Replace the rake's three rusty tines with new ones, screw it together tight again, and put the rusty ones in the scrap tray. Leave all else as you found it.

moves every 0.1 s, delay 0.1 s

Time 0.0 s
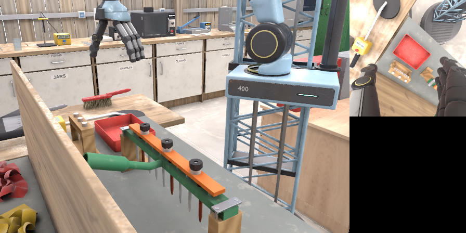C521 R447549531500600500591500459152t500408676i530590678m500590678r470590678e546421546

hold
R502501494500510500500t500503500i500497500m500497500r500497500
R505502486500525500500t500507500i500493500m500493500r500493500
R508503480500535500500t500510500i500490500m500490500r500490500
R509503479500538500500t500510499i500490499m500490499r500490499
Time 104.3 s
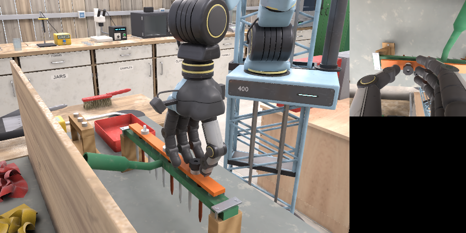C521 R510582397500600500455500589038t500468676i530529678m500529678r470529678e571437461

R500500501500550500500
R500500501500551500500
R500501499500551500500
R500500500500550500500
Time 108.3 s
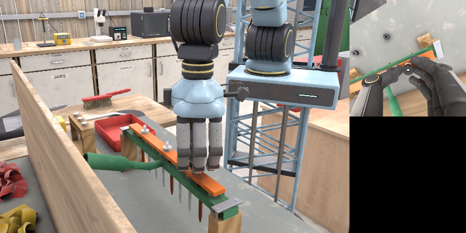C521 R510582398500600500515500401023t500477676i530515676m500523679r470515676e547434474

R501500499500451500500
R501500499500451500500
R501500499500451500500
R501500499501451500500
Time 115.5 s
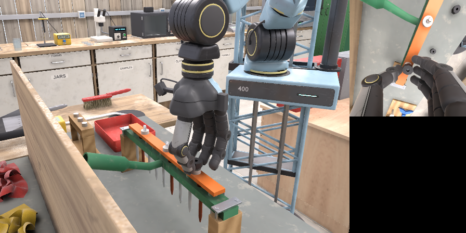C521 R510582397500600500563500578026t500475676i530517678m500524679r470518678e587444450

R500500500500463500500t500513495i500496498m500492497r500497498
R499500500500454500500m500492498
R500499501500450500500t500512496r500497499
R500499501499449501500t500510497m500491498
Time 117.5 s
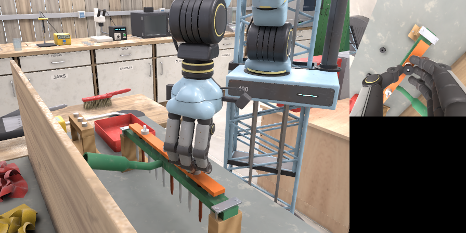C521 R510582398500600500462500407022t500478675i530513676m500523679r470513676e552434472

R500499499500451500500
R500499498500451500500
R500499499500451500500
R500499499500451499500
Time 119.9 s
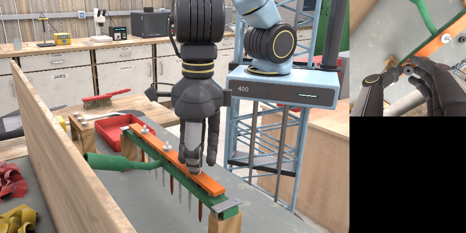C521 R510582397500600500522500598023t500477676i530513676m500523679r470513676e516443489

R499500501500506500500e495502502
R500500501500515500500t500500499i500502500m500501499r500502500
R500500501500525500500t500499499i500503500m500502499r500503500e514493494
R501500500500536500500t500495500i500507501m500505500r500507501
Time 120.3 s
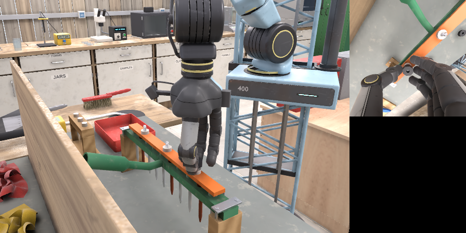C521 R510582397500600500537500593026t500475676i530514676m500525679r470515676e515443490

R500500500500545500500t500492500i500513501m500507500r500512501
R499499500500549500500t500491500i500512502m500504500r500511502
R500499500500549500500t500496500r500508501
R501499500500549500500t500499500i500504501m500499500
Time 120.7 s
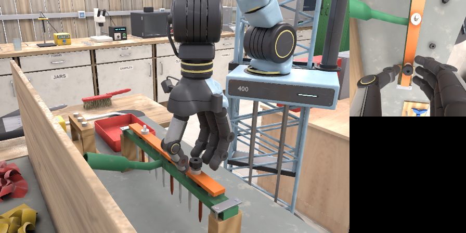C521 R510582397500600500585499552040t500467676i530526678m500530678r470526677e523439486

R500500500500549500500t500502500i500502500
R500500500500549500500r500501501
R500500500500549500500t500501500i500501500
R500500500500549500500r500501500
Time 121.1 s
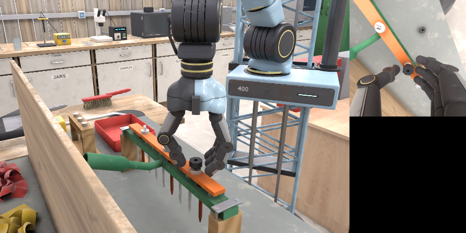C521 R510582397501600500599499483038t500468676i530529678m500529678r470529678e531437483

R500500500500549500500
R500499500500549500500
R501499500500549500500
R500500500500549500500
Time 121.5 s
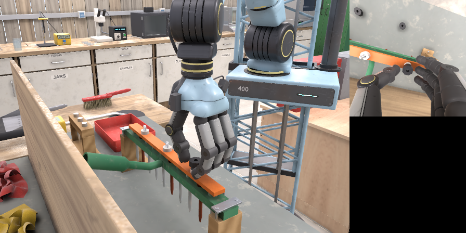C521 R510582397500600500563499422038t500468676i530529678m500529678r470529678e538435479

R500500500500548500500
R500500500500548500500
R501499500500549500500
R500500500500549500500
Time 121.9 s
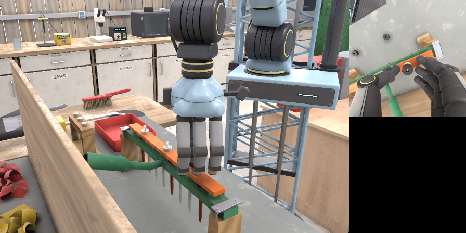C521 R510582397500600500497500400038t500468676i530529678m500529678r470530678e545434475

R500500500500549500500
R500500500500549500500
R500499500500549500500
R500499500500549500500
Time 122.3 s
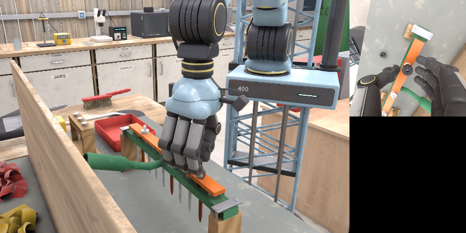C521 R510582397500600500432500427038t500468676i530529678m500529678r470530678e552434472

R500500500500549500500
R500500500500549500500
R501500500500549500500
R501500500500549500500
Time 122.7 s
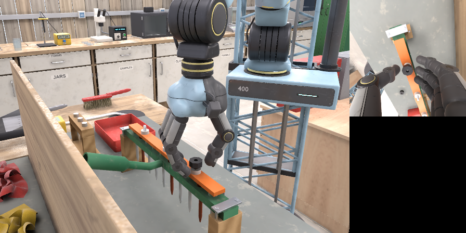C521 R510581397500600500401500490038t500468676i530529678m500529678r470530678e558434468

R500500500500549500500
R500500500500549500500
R500500501500548500500
R500500500500548500500
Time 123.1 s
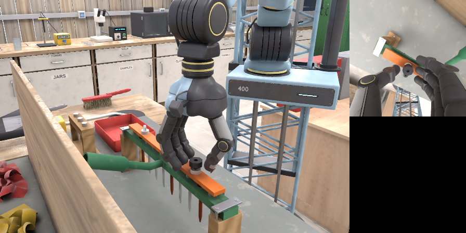C521 R510581397500600500418500558038t500468676i530529678m500529678r470530678e565435465

R500500500500549500500
R500500500500549500500
R500500500501549500500
R500500500501549500500
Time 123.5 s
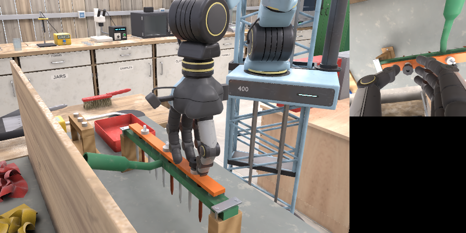C521 R510581398500600500476500597038t500468676i530529678m500529678r470530678e572437460

R500500499500549500500
R501501500500549500500
R500500500500549500500
R500500500500543500500
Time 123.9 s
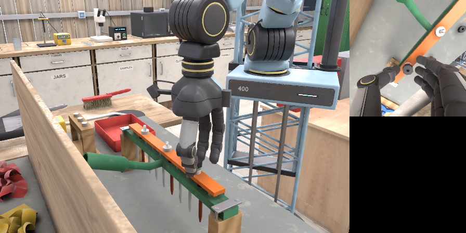C521 R510581397500600500546500589038t500468676i530529678m500529678r470530678e580440455

R500500500500525500500
hold
hold
hold
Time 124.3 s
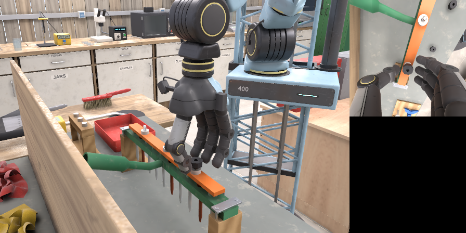C521 R510581397500600500571500570038t500468676i530529678m500529678r470530678e585443452

R500500500500498500500t500502500i500498500m500497500r500498500e503502498
R500500500500497500500t500505500i500494500m500493500r500495500e505503497
R500500500500497500500t500509500i500491500m500490500r500491500e506503496
R500500500500496500500t500511500i500489500m500494500r500489500e505503496
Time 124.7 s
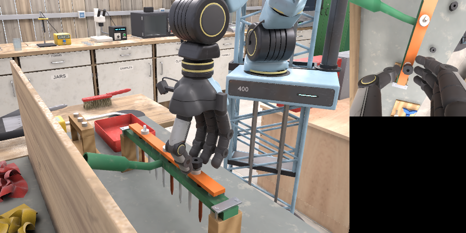C521 R510582397500600500569500572031t500471676i530526678m500525678r470527678e586443451

R500500500500496500500t500506500i500495500m500499499r500495500e503502498
R500500500500495500500t500499500i500495500m500500499r500495500
R500500501500486500500t500504498i500499499m500494498r500499499
R500500501500476500500t500511496i500495498m500490498r500496498e485491510
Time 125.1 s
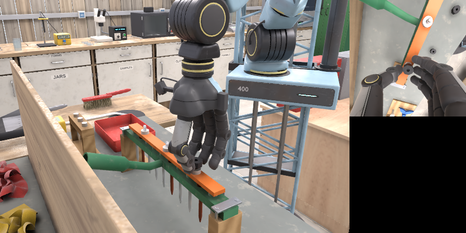C521 R510581397500600500563500577026t500475676i530518678m500524678r470518678e587444451

R500500501500463500500t500519493i500493497m500488497r500493497
R499499501500454500500t500520492i500493497m500487496
R500499501500450500500r500495499
R500499501500450500500t500518493i500497499m500485495
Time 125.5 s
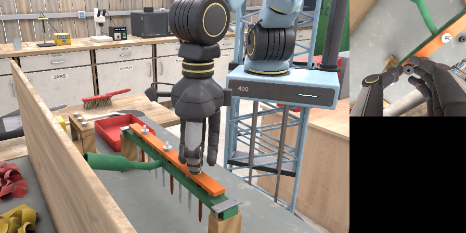C521 R510582397500600501512499599022t500478675i530511675m500524679r470512675e580440455

R499499502500451500500
R499499502500451500500
R499499502499451500500
R498499501499451500500
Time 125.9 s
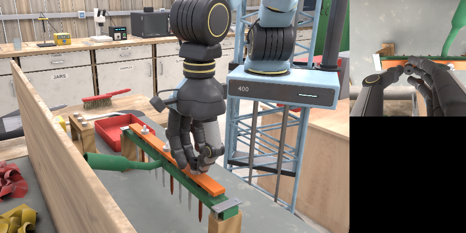C521 R510582397500600501444499583022t500479675i530509674m500524679r470510675e573437460

R498499501500451500500
R498499500500451500500
R497499500499451500500
R497499500499451500500m500483495r500499500
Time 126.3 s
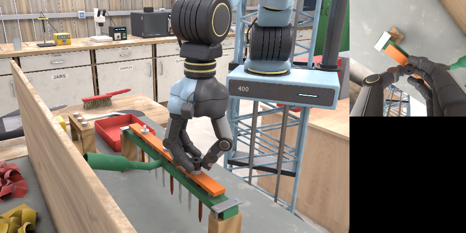C521 R511582398499600501404499526022t500479675i530509674m500524679r470510675e566435464

R497499499500451500500
R497499499500451500500
R497499498500451499500
R498499498500451499500
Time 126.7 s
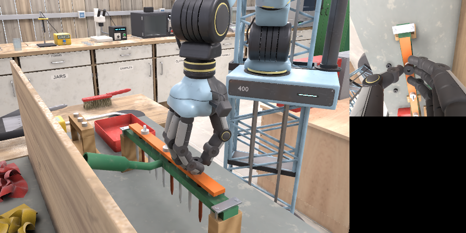C521 R510582398499600500410499457022t500479675i530509674m500524679r470509675e559434468

R498499498500450500500
R499499498499450500500
R499499497499451500500
R499499497500451500500
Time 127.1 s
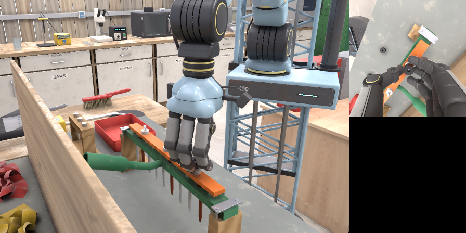C521 R510581398500600500461500408022t500479675i530509674m500524679r470509675e552434472

R500499497500451500500
R500500497500451500500
R500499498500451500500
R501499498501451500500
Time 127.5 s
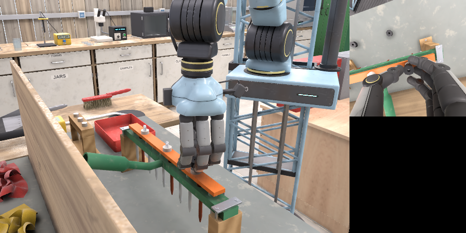C521 R509581398500600499530500405022t500479675i530509674m500524679r470509675e546434476

R502500498501450500500
R502500498500450500500
R502500499500451500500
R502500499501451500500
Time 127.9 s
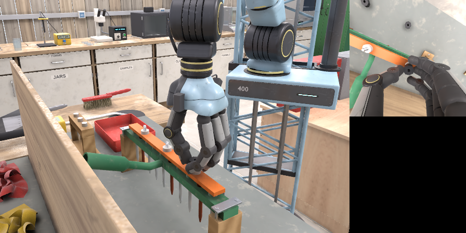C521 R509581398500600499585500448022t500479675i530509674m500524679r470509675e539435479

R502499500501451500500
R502499500500451500500
R502500501500451500500
R502500501501450500500t500515494m500482494
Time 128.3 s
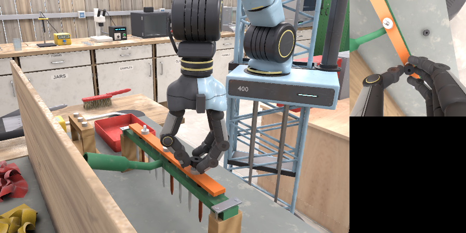C521 R509581397500600500599500516022t500480675i530509674m500525679r470509675e532436483

R502500501501450500500
R502499502501451499500
R501499502501451499500
R501500502501450500500
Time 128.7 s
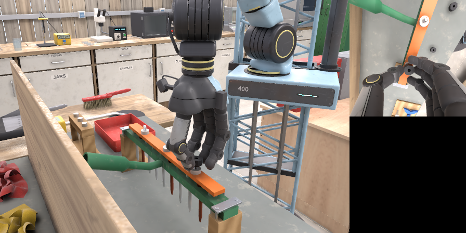C521 R510580397500600500564500577022t500480675i530509674m500525679r470509675e524439486

R500501502500458500500
R500501502500477500500
R500501502i500499500m500481493
hold
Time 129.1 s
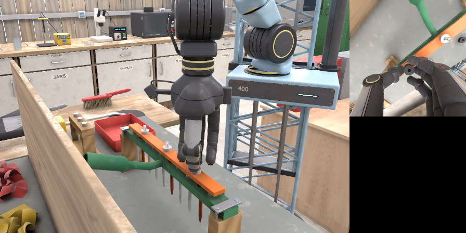C521 R510580397500600500521500598022t500480675i530509674m500525679r470509675e518441489

hold
R500492502e494501508
R501482503t500512496i500501501m500483494r500501500e491501515
R505475505500505499500t500511496i500502501m500484495e493498519
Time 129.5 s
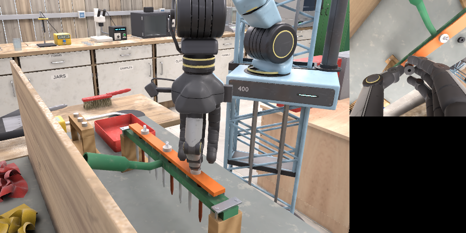C521 R510578397499600500521500598022t500480675i530508674m500525679r470509675e517442490

R513474508500510499500t500509497i500502501m500484495r500502501e503491518
R529480515501516500500i500502501m500483495e521481515
R542491522500521500500t500508498r500502501
R546510524500524500500
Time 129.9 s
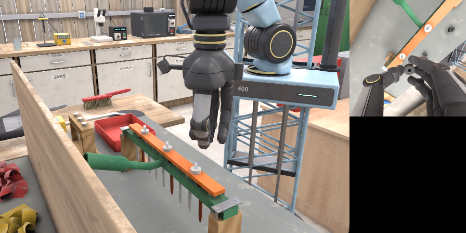C521 R518569402500600500537500593022t500480675i530510676m500525679r470511676e519437498

R539529521500524499500i500501500
R527545514501524499500
R517553509501524499500
R510556505500523500500
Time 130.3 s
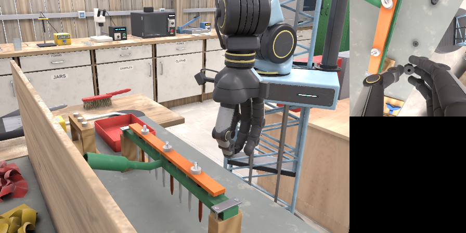C521 R533582410500600500567500574022t500479676i530511676m500525679r470512676e529433495

R505555503500522500500t500509497m500485495
R502549501500516500500e500517463
R500542500499509500500e500516467
R500536500
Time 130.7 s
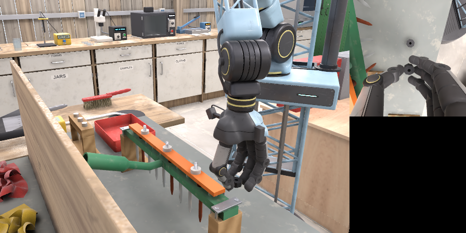C521 R535605411501600501585499553022t500479676i530511676m500525679r470512676e527440479

R499534501
R499530500
R500524500
R500513500
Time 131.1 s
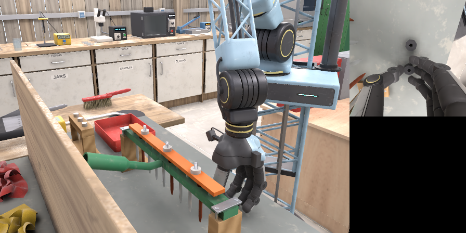C521 R535618411501600500585499552022t500479676i530511676m500525679r470512676e526448468

hold
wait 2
Rt500504498m500493498
Rt500499500m500499500
Ri500501500m500501500
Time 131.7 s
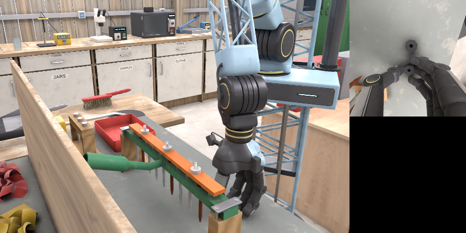C521 R535620411501600500585500552023t500479676i530511676m500525679r470512676e525449466

Rr500501500
Rt500500499i500502500m500502500r500502500
Rt500499500i500502500r500503500
Rt500495499i500506500m500506500r500506500
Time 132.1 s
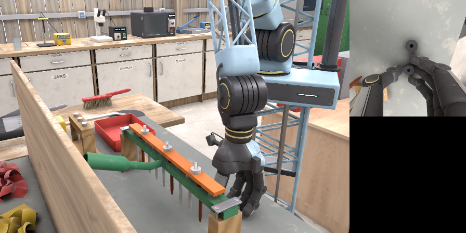C521 R535620411500600500585500552026t500476676i530512676m500525679r470513676e526449466

Rt500491500i500513501m500510500r500512501
Rt500491500i500514502m500511500r500513502
Rt500495500i500511502m500509500r500510502
Rr500506501
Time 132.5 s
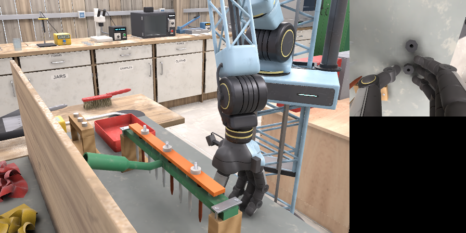C521 R535620411500600500585500552042t500468676i530525677m500534678r470525677e526449466

Ri500503501
R500495500m500501499
R500487500m500499500
R500475500m500496500
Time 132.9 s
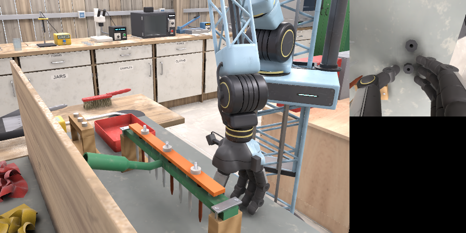C521 R535619411500600500585500552046t500468676i530529678m500537678r470529678e526449466

R500464500m500495500
R500455500m500495500
R500450501m500495500
R500449501
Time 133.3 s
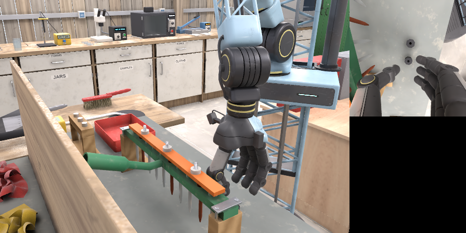C521 R535603411500600500585500552041t500468676i530529678m500532678r470529678e528441476

R501449500
R501450499
R500453500
R500462500
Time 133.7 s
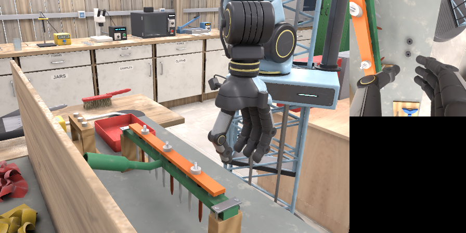C521 R535582411500600499585501552038t500468676i530529678m500530678r470529678e535431491

R500473500
R500484499
R500493500
hold
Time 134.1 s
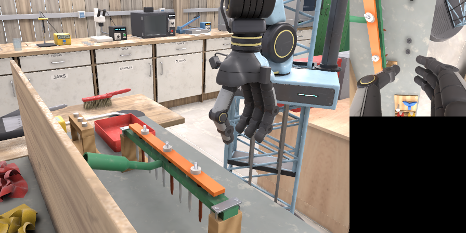C521 R535572411500600500585500552038t500468676i530529678m500529678r470529678e540427498

hold
hold
Rt500497501i500506501m500503501r500505501
Rt500483506i500522503m500518505r500521504
Rt500461506i500554501m500539505r500557500
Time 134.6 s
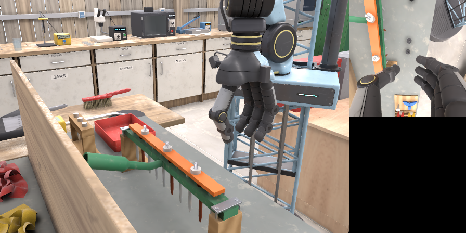C521 R535572411500600500585500552039t500467676i530530679m500530678r470530678e540427498

Rt500447500i500579484m500551500r500573489
Rt500459496i500569476m500542495r500564480
Rr500540478
Rt500486495i500517488r500520485
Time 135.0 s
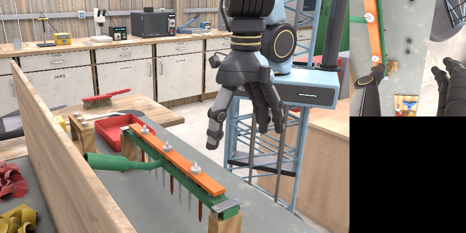C521 R535572411500600500585500552137t500420680i530607670m500581681r470604672e540427498

Ri500507495r500511491
Rt500495498r500505496
R495500497t500501499m500497500
R487499493t500506500m500494500
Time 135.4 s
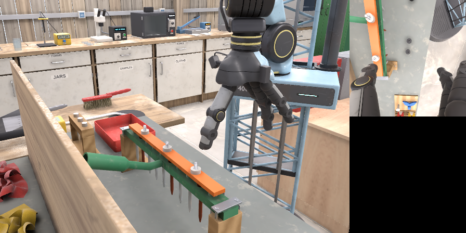C521 R535572411500600500585500552152t500408676i530625657m500590678r470625657e540427498

R475499486t500509500m500491500
R463499480t500510499m500490499
R457504477t500510499m500490499
R456510477t500508500m500490500
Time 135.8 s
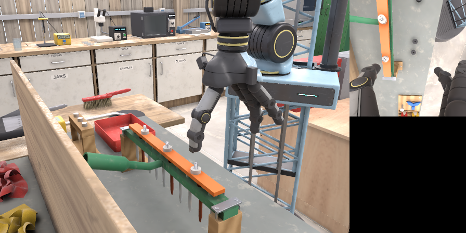C521 R525571406500600500585500552138t500418676i530623659m500579678r470624657e534430496

R466516482t500507500m500490500
R481518490t500506500m500489500
R493515496t500507500m500489500
Rt500507500m500489500
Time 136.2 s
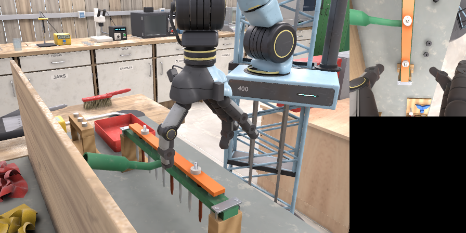C521 R511577398501600500585499552116t500427676i530623659m500566678r470624657e523438489

Rt500508500m500489500
Rt500508500m500489500
R500500500t500509499m500489497
Rt500509499m500488492
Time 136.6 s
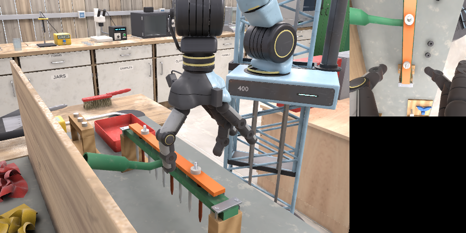C521 R511579398500600500585500552095t500435676i530623659m500553678r470624657e523438489

Rt500509500m500488488
Rt500509500m500490485
Rt500510500m500491490
Rt500510495m500491495
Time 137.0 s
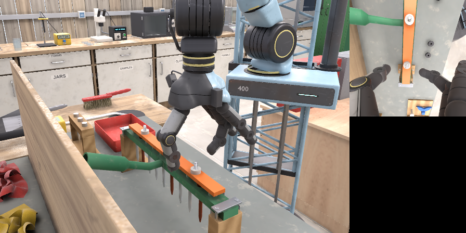C521 R511579398500600500585500552069t500445676i530623659m500536665r470624657e523438488

Rt500511490m500497499
Rt500511486m500496500
Rt500510486m500497499
Rt500510491m500497500
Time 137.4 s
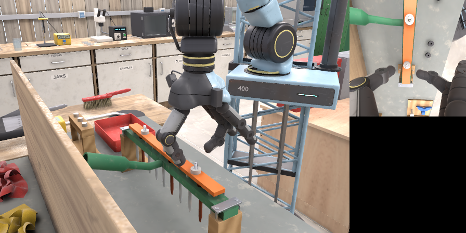C521 R511579398500600500585500552047t500459667i530623659m500530660r470624657e523438488

Rt500508496m500498500
R500502500t500502502m500499500
R501508499t500496504i500500499m500495498r500498502
R501513499t500496500i500502498m500499500r500501500
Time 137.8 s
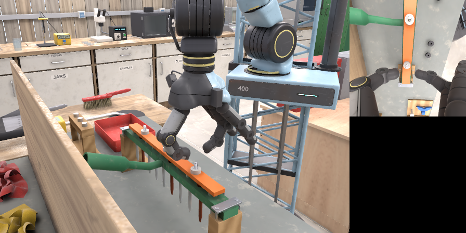C521 R511579398500600500585500552035t500469658i530623659m500527660r470624657e523439488

R501515499t500501498m500501500
R501514500t500502498
R500512501
R500509501t500504500
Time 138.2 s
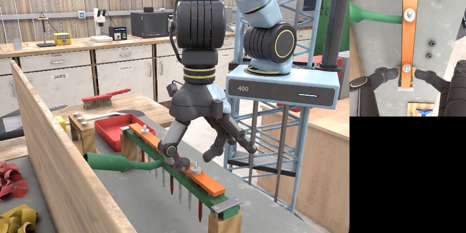C521 R511585397500600500585500552036t500467658i530622660m500526660r470624657e521441485

Rt500504499i500502498m500496499r500499500
R500501500t500502500i500503497m500500501r500501499
Rt500502500m500498500
Ri500505496m500502500r500505496
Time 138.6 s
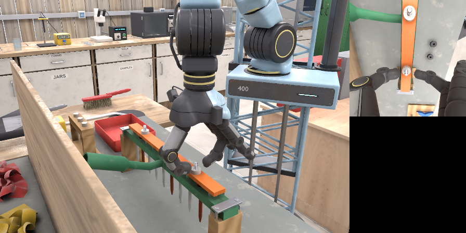C521 R511587398500600500585500552032t500470658i530621660m500525660r470621660e520442485

Rt500503500i500503497m500497500r500503497
Rt500505500m500495500
Rt500505500i500501499
Rt500504500m500495500
